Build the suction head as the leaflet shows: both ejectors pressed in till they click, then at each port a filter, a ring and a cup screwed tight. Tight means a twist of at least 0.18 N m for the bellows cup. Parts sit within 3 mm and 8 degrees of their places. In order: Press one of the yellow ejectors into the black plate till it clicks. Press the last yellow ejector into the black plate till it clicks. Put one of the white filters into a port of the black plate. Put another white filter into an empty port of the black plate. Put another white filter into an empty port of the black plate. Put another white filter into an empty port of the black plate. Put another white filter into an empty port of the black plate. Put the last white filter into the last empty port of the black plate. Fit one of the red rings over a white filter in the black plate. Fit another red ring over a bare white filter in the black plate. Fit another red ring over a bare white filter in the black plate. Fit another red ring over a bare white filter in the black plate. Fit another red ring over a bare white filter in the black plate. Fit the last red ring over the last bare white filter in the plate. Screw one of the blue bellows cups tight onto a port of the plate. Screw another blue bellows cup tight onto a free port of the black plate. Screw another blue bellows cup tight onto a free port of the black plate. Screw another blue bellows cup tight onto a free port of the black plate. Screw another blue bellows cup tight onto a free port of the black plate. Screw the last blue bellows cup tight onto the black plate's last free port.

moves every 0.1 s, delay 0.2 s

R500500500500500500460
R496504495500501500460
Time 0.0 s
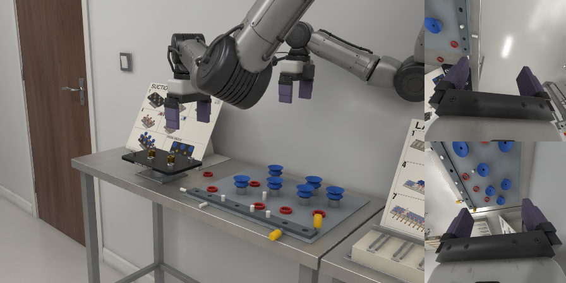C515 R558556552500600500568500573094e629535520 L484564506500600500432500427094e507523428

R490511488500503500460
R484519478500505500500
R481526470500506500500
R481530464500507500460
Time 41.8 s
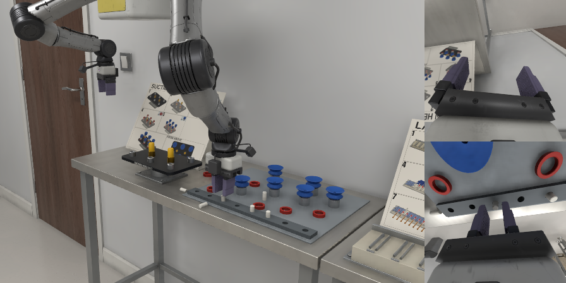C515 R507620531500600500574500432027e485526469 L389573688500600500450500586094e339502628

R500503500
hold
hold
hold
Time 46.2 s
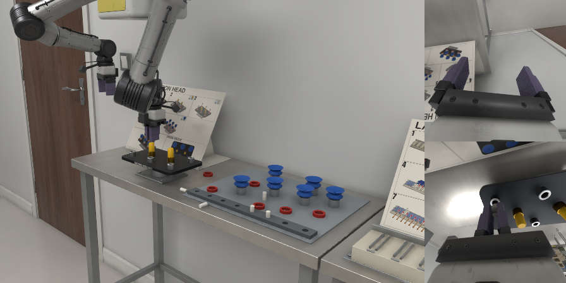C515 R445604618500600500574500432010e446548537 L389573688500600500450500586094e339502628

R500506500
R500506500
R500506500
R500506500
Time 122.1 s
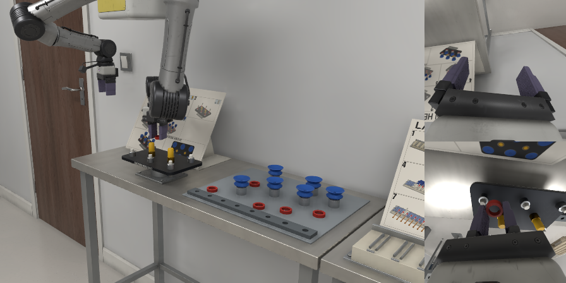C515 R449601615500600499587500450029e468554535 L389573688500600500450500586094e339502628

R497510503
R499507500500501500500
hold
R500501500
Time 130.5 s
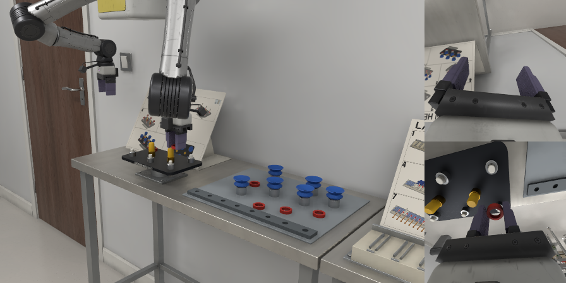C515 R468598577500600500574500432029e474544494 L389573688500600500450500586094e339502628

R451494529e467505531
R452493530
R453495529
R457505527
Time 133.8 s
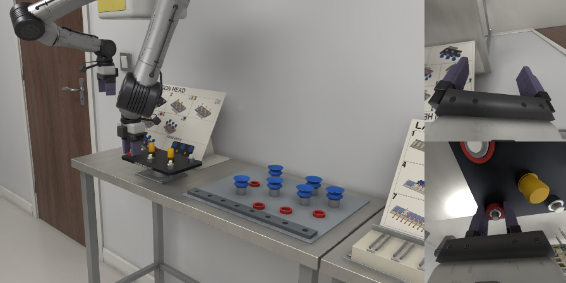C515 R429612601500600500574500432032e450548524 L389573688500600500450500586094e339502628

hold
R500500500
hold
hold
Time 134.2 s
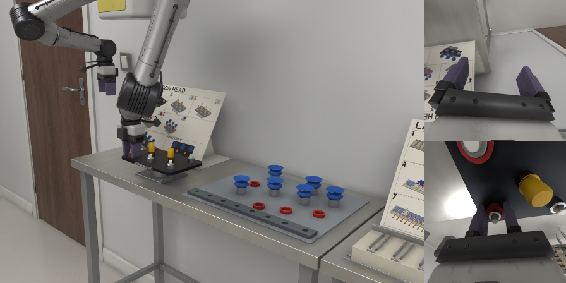C515 R429614601500600500574500432033e450548524 L389573688500600500450500586094e339502628

hold
hold
R500487500
R501474500
R506464498
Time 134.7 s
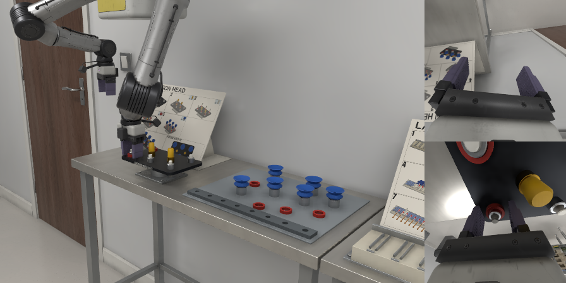C515 R429614601500600500574500432048e450548524 L389573688500600500450500586094e339502628

R515462495
R531474490e516503485
R545491486
R553501485
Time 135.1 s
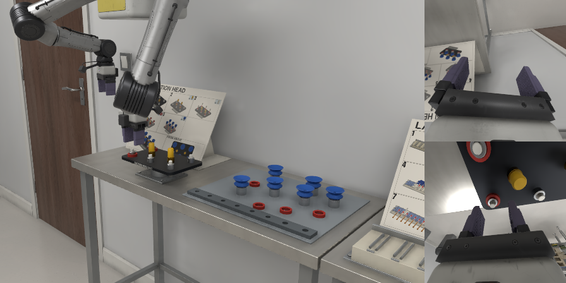C515 R432600600500600500574500432048e449547520 L389573688500600500450500586094e339502629

R553502485
R552501485
R552501485
R552502485
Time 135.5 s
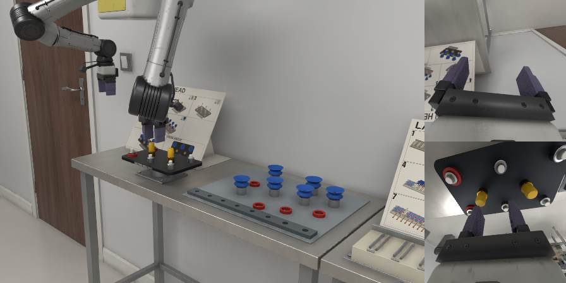C515 R452598594500600500574500432048e461549513 L389573688500600500450500586094e339502628

R552502485
R552501485e535497485
R551501485
R552501485
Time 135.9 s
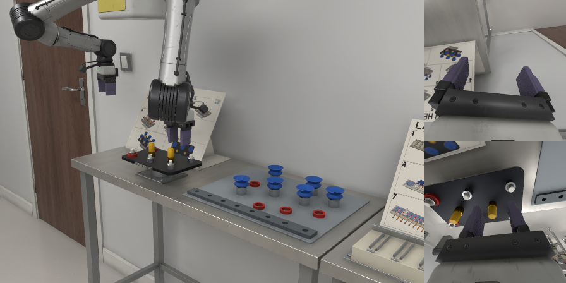C515 R474598587500600500574500432048e474549505 L389573688500600500450500586094e339502628

R551501485
R551501485
R552502484
R552502485
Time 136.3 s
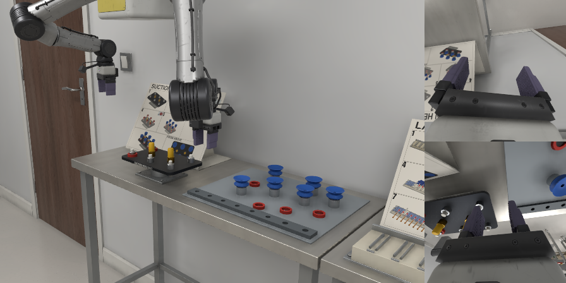C515 R496599580500600500574500432048e487547499 L389573688500600500450500586094e339502628

R552502485
R551503485
R547508486
R534522490
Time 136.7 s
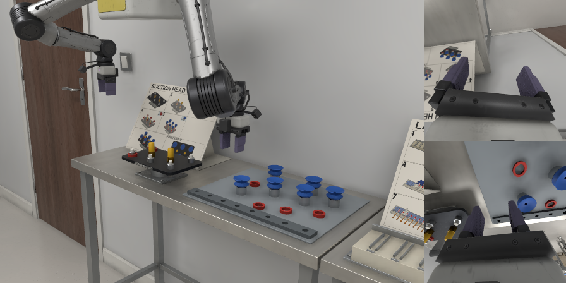C515 R518600573500600500574500432048e499543494 L389573688500600500450500586094e339502628

R519534495
R506534498
R501526499
R500515500
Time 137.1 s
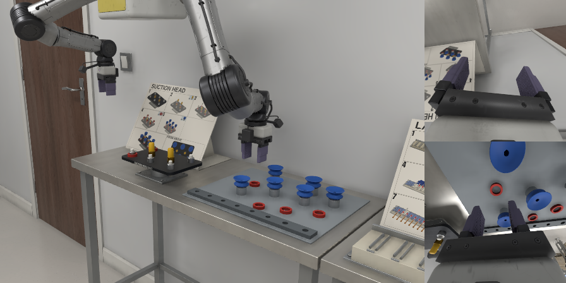C515 R532608569500600500574500432048e506541494 L389573688500600500450500586094e339502628

R500508500
R500503500
hold
hold
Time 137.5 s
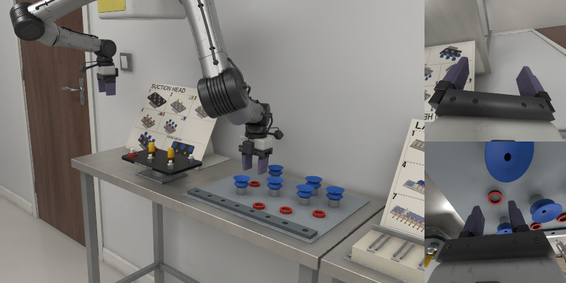C515 R533616568500600500574500432048e505542497 L389573688500600500450500586094e339502628

R500512500
R501523500
R500525501
R500520500500500500480
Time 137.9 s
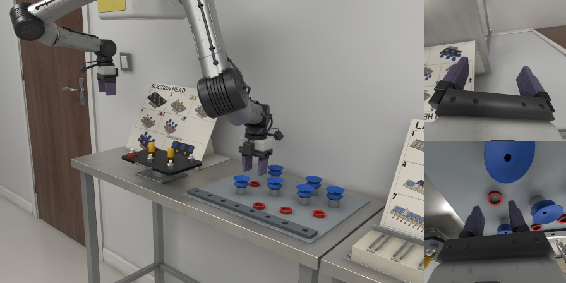C515 R533618568500600500574500432048e504543497 L389573688500600500450500586094e339502628

R500513500
R500507500
R500503500
hold
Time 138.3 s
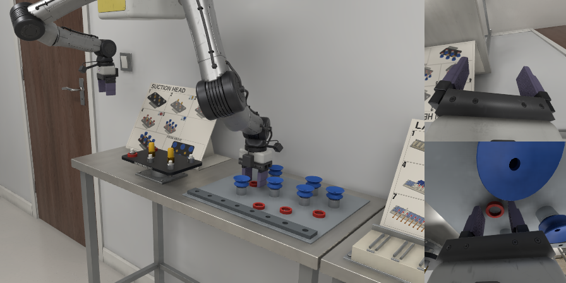C515 R533626569500600500574500432042e504545501 L389573688500600500450500586094e339502628

hold
hold
R499488500
R496474501
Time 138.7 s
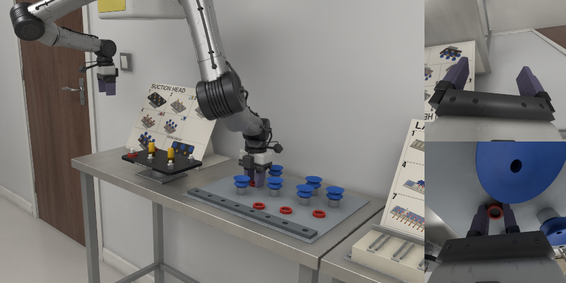C515 R533627568500600500574500432029e503545501 L389573688500600500450500586094e339502628

R488463505
R477462511
R464470517
R455481520
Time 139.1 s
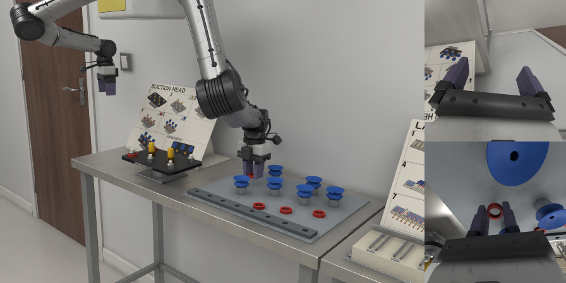C515 R531618569500600500574500432029e503543498 L389573688500600500450500586094e339502628

R451488522e480509511
R450491523
R451492523
R450493523
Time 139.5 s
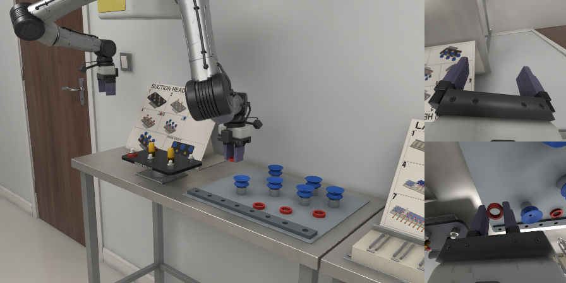C515 R514608578500600500574500432029e496546499 L389573688500600500450500586094e339502629

R450493523
R450493523
R450493522
R451493522
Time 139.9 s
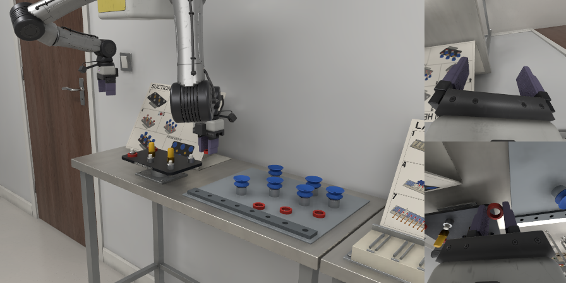C515 R493605588500600500574500432029e485550507 L389573688500600500450500586094e339502628

R452493521
R457495520
R468503514
R481510508
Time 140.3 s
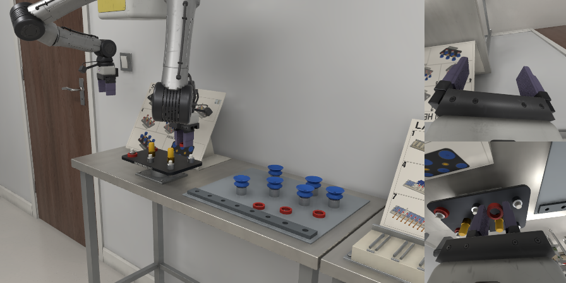C515 R473602597500600500574500432029e472552516 L389573688500600500450500586094e339502628

R493511503
R498507501
hold
R500501500
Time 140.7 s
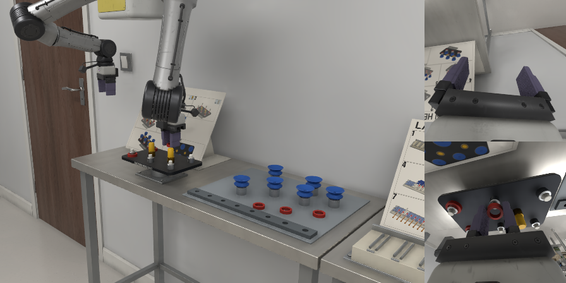C515 R463605602500600500574500432029e466552520 L389573688500600500450500586094e339502628

hold
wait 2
R500502500
R500505500
R500506500e505501501
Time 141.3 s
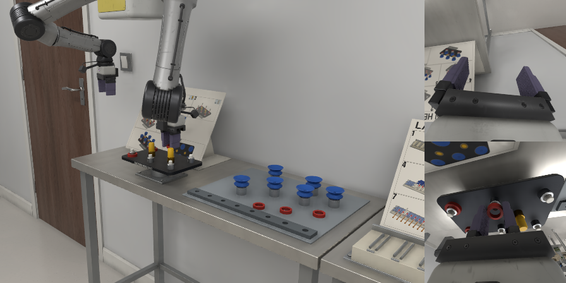C515 R463606602500600500574500432029e466552521 L389573688500600500450500586094e339502628

R500506500e505501501
R501506500
R500505500
R499504501
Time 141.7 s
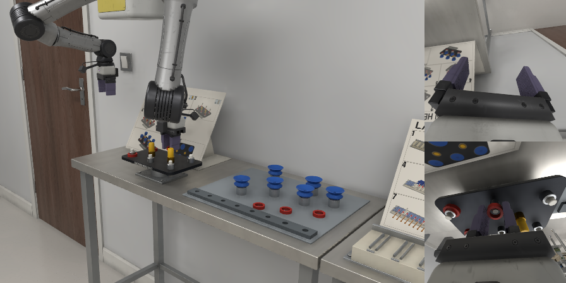C515 R463608602500600500574500432029e468552521 L389573688500600500450500586094e339502628

hold
R499501499500500500497
R500501498
R501501498500500500505
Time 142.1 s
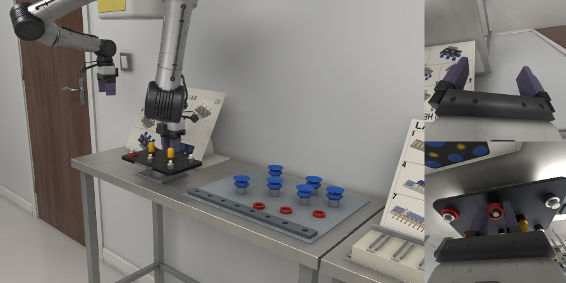C515 R463610602500600500574500432031e468552521 L389573688500600500450500586094e339502628

R502501500
R501501501
R501502502500500500500
R501503501
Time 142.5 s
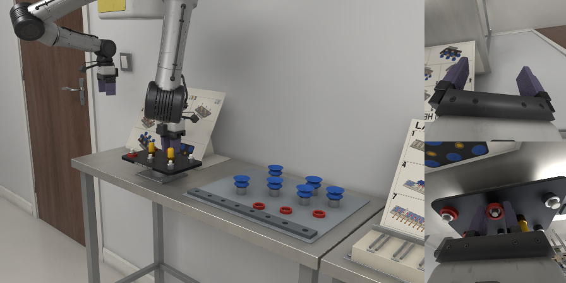C515 R463610602500600500574500432032e468552521 L389573688500600500450500586094e339502628

R501505501
R500506501
R500506501
R500506500500500500515
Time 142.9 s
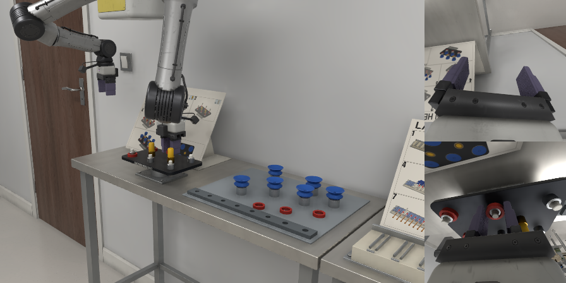C515 R463611602500600500574500432033e468552521 L389573688500600500450500586094e339502628

hold
hold
hold
hold
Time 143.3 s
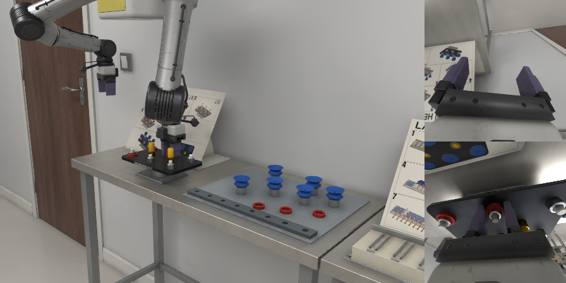C515 R463613602500600500574500432033e468552522 L389573688500600500450500586094e339502628

hold
R500500500
hold
hold
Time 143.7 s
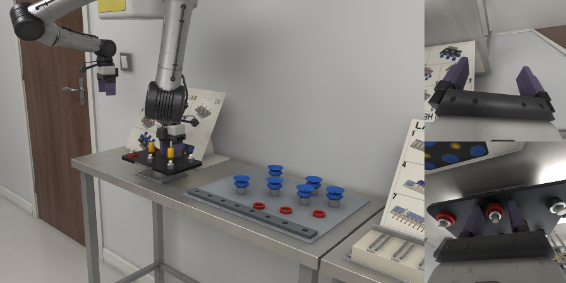C515 R463613602500600500574500432048e468552522 L389573688500600500450500586094e339502628

R500487500
R501474499
R505464494
R512464487
R523477476
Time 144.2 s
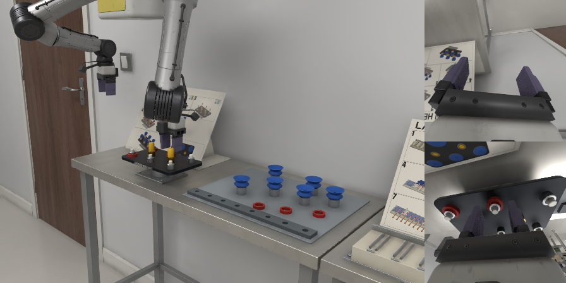C515 R463606601500600500574500432048e467552521 L389573688500600500450500586094e339502628

R532494466
R537504460e527491462
R537506460e529488462
R537506461
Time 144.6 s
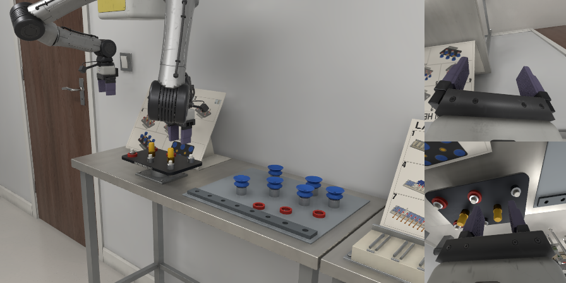C515 R473599590500600500574500432048e471550510 L389573688500600500450500586094e339502629

R536506461
R537506461
R537505461
R537505462
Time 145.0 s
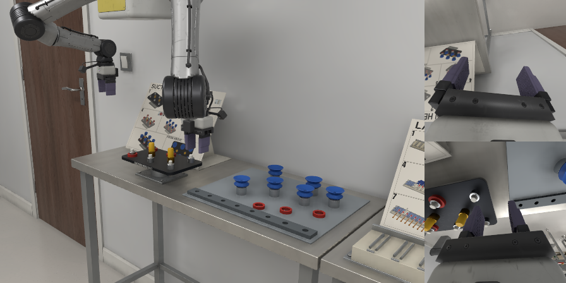C515 R488601573500600500574500432048e482544494 L389573688500600500450500586094e339502629

R536505461
R537506461
R537506461
R537505461
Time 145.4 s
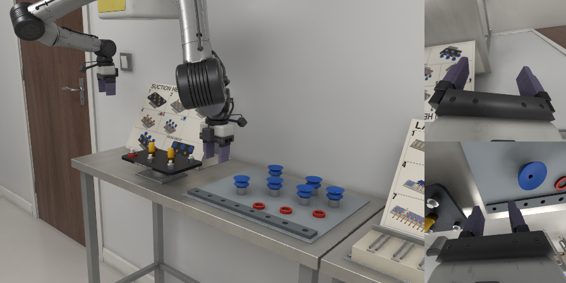C515 R504603556500600500574500432048e492535480 L389573688500600500450500586094e339502628

R536505461
R536505461
R536506462
R533511465
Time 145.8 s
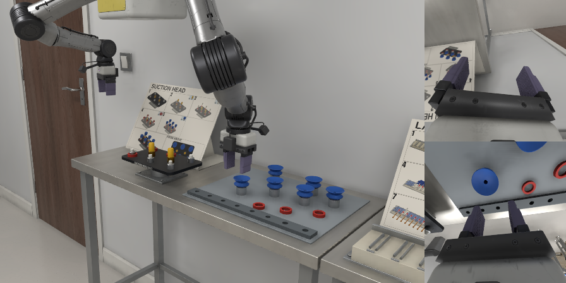C515 R519606540500600500574500432048e501523470 L389573688500600500450500586094e339502629

R527516471
R515519483
R505519494
R500515500
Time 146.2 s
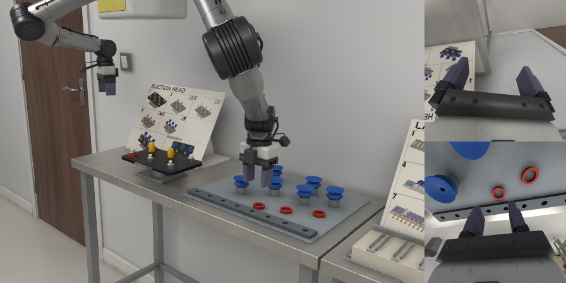C515 R531611526500600500574500432048e508515465 L389573688500600500450500586094e339502628

R500509501
hold
hold
R499500500
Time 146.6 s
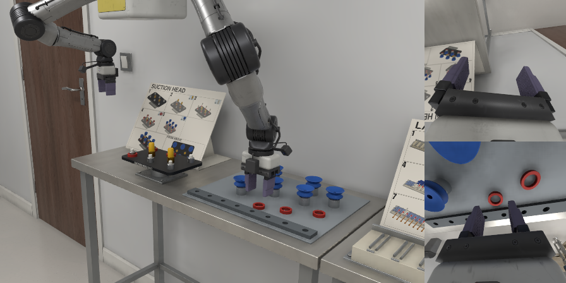C515 R532616525500600500574500432048e507518467 L389573688500600500450500586094e339502628

hold
R500502500
R500511500
R500521500
R499524500
R499521500500500500481
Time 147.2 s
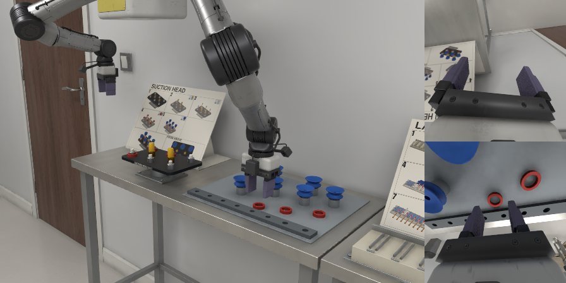C515 R532618525500600500574500432048e507519468 L389573688500600500450500586094e339502628

R500513500
R501507500
hold
R500501500
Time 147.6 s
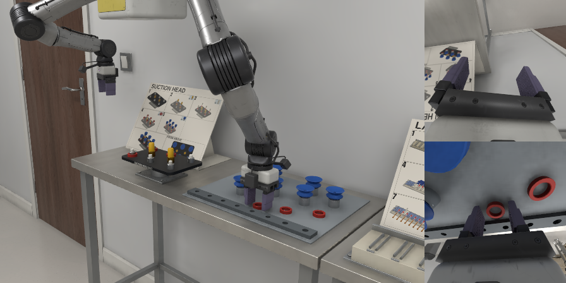C515 R531627525500600500574500432048e505524472 L389573688500600500450500586094e339502628

hold
R499500500500500500497
hold
R500500500
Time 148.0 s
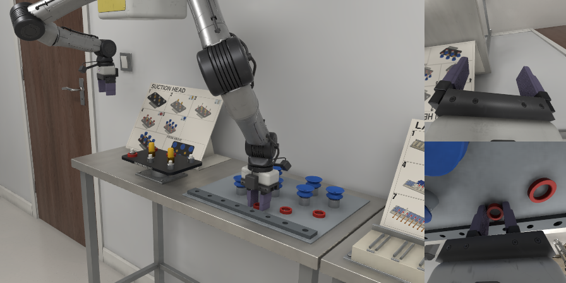C515 R532627525500600500574500432029e505525472 L389573688500600500450500586094e339502628

hold
R500498500
R499488501
R496476502
R487468508
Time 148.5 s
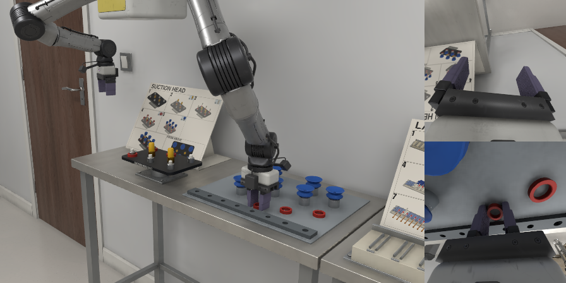C515 R532627525500600500574500432028e505525472 L389573688500600500450500586094e339502628

R476467516
R466475524
R460484528e486509503
R457489530
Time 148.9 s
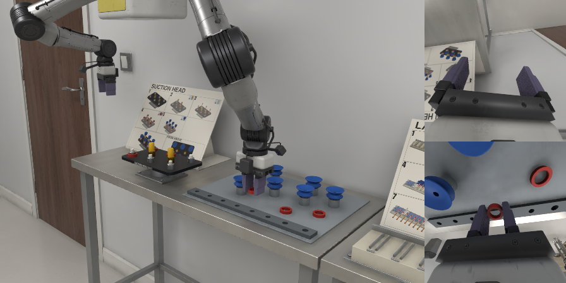C515 R526615529500600500574500432028e504520467 L389573688500600500450500586094e339502628

R456489529
R456489529
R457489529
R458490529
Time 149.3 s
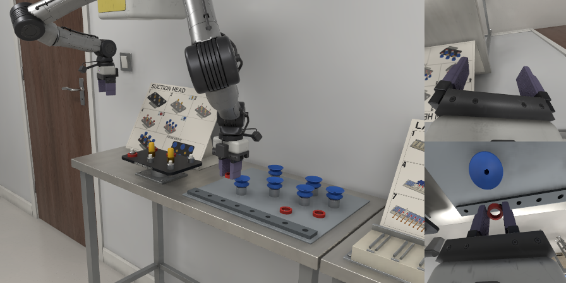C515 R509609541500600500574500432028e497525470 L389573688500600500450500586094e339502628

R458490529
R457489530
R457489529
R457489529
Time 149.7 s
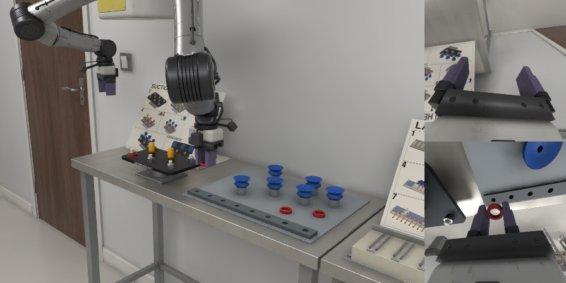C515 R492604554500600500574500432028e485533476 L389573688500600500450500586094e339502628

R457489529
R457489529
R457490529
R457490529e471509527
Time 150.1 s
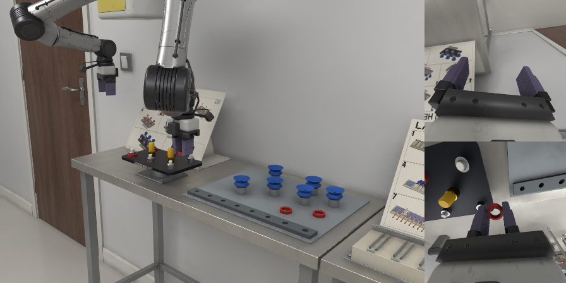C515 R474600566500600500574500432028e472539486 L389573688500600500450500586094e339502628

R459492528e474508527
R464504525
R470517520
R482522512
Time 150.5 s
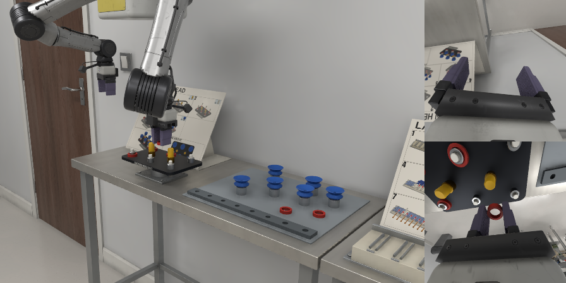C515 R456596579500600500574500432028e459543497 L389573688500600500450500586094e339502628

R493520505
R500514500
R500508499
R500503500
